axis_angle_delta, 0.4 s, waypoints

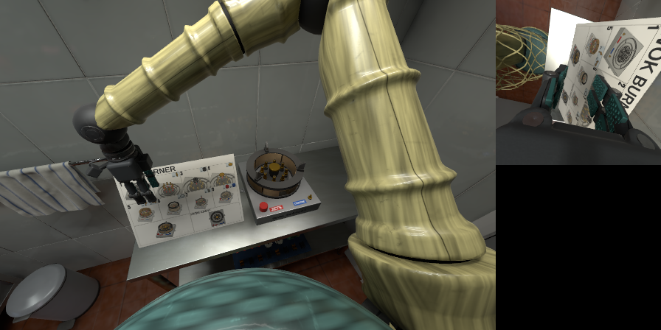R 491 244 269, 0 0 -100, 100 9 0, 47. Base. Camera 131 -13 680, 72 -11 -69, -16 -99 0

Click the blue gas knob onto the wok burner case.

position: 9.3 1.0 5.1; rotation: -0.03 -0.94 -0.34 1.4
base: 0.0 0.0 0.0
